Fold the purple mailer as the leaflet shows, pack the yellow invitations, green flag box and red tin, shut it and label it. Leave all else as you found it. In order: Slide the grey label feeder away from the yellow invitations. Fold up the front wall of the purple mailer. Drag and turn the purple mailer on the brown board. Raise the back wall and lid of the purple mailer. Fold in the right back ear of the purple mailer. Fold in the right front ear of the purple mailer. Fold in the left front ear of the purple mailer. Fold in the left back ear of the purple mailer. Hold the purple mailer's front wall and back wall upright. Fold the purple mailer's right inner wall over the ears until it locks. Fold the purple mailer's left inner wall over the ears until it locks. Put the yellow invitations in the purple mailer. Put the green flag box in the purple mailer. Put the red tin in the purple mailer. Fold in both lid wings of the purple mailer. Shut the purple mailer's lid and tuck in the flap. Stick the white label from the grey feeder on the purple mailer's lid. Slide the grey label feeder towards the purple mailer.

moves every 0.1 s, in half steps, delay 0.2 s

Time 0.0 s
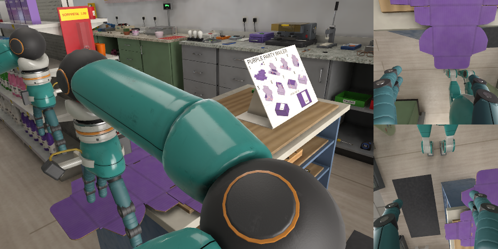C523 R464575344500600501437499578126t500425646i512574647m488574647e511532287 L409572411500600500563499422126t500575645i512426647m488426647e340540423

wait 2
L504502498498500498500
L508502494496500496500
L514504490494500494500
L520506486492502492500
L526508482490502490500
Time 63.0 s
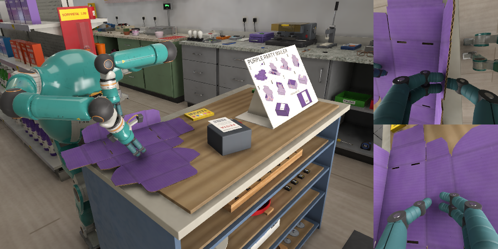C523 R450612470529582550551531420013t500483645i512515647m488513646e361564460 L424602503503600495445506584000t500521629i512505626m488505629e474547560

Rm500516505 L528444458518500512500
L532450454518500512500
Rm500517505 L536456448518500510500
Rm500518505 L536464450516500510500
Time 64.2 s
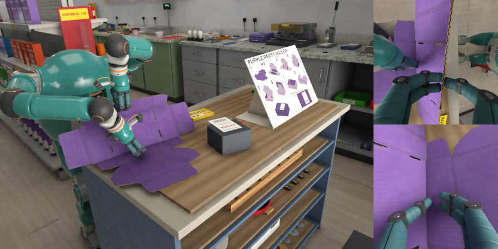C523 R450612470528582550551531420014t500483645i512515647m488514646e361564460 L434583486488597519447477582000t500521629i512505625m488504630e455541547

R500494500m500520505 L470540546482500490500e560498550
R500478498 L470546546482500490500e550502544
R502464498 L470554544482500490500i500509492m500504495e540502538
R502456500m500499500 L472556540484500490500e534516528
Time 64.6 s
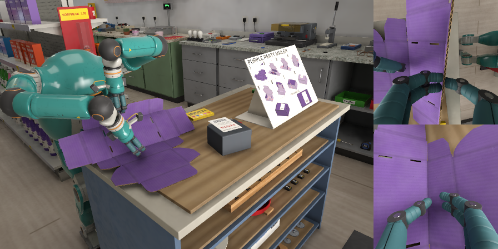C523 R450611471528582550551531420019t500483645i512515647m488524649e361563460 L429589495495600508446490584000t500521629i512505625m488504630e465540554

R500454500m500487497 L478550532486500492500
R500460500m500484496 L484546524486500492500
R500476500m500488496 L488542518488500492500m500502499
Rm500493498 L492534512492498494500
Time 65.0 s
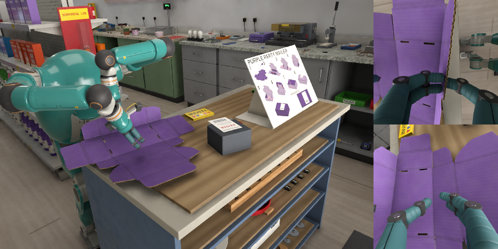C523 R450601470528582550551532420020t500483645i512515647m488525649e361559461 L424601502503600496446505584000t500521629i512505625m488505628e472542560

L496520506496492498500
L500510502498488500500
L504504500500488500500
L504502500500488500500
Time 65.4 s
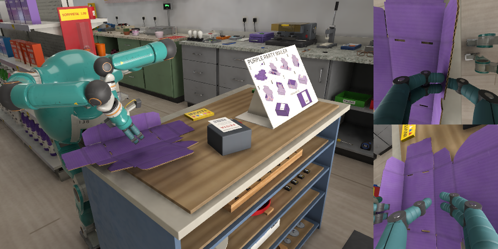C523 R450599470528582550551532420015t500483645i512515647m488516647e362558461 L423607504507599490442512580000t500522630i512506624m488504628e473544561

L504500500500488500500
L502500500500488500500
L502500500500492500500t500492496i500507494m500504497
L500502500
